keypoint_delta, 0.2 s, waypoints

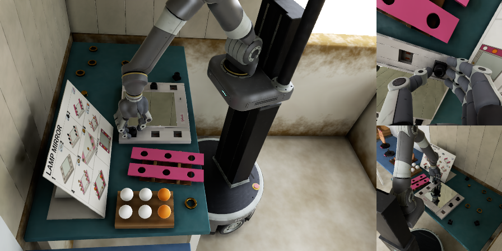R -116 1019 906, -3 100 1, -93 -3 -35, 32, tips 0 -28 176, 30 25 178, 0 27 178, -30 25 178. Base. Camera 1923, 8 73 68, 99 -11 0

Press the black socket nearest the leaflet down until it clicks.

R495489501498499494519502502t500506500i500494500m500495500r500496500
